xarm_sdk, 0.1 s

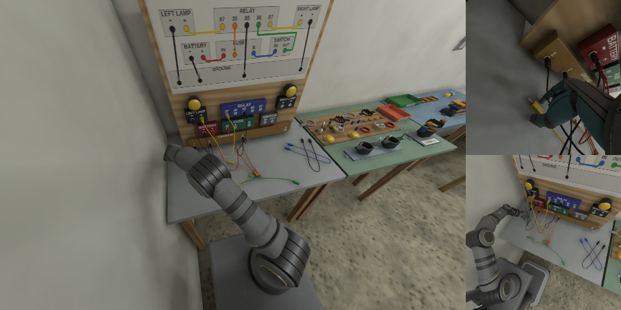R 571 186 15, -8 -11 -99, 81 -58 0, 15, tips 12 20 105, 13 58 105, 6 36 62. Base. Head -15 48. Camera 16 139 669, 65 -17 -74, -26 -97 0
arm.set_servo_cartesian([571.1, 186.2, 15.1, -179.9, 7.9, 54.4])
arm.set_gripper_position(160)
arm.move_thumb(12.5, 19.7, 104.5)
arm.move_index(12.6, 58.4, 105.3)
arm.move_middle(5.7, 36.4, 62.5)
base.move(0.0, 0.0, 0.0)
head.move(-14.9, 48.1)

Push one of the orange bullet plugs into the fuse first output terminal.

arm.set_servo_cartesian([570.8, 186.1, 12.5, -179.9, 7.9, 54.4])
arm.set_gripper_position(90)
arm.move_thumb(12.5, 24.7, 104.5)
arm.move_index(12.6, 53.4, 105.3)
arm.move_middle(5.7, 36.4, 62.6)
head.move(-14.8, 48.0)
